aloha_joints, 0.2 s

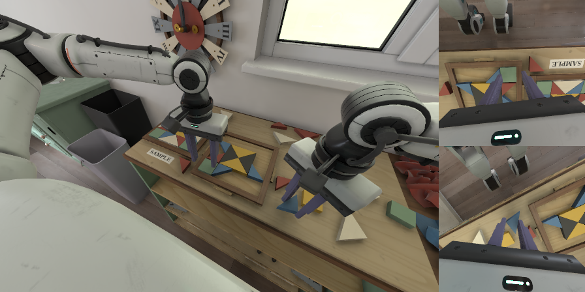R joints 96 26 -86 117 -83 93 -54, 351 -62 69, 0 0 -100, 58 82 0, 33. L joints 112 53 -107 123 102 -84 74, 374 207 66, 1 0 -100, -12 99 0, 54. Torso joints 295. Base. Head 27 46. Camera 142 36 425, 62 31 -72, 45 -89 0
[1.962, 0.919, -1.865, 2.140, 1.777, -1.461, 1.293, 0.43, 1.667, 0.462, -1.509, 2.037, -1.444, 1.623, -0.944, 0.26, 0.295, 0.000, 0.000, 0.000, 0.469, 0.808]

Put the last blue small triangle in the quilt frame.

[1.981, 1.002, -1.876, 2.167, 1.772, -1.485, 1.477, 0.38, 1.672, 0.396, -1.509, 1.927, -1.444, 1.631, -0.964, 0.22, 0.295, 0.000, 0.000, 0.000, 0.471, 0.806]
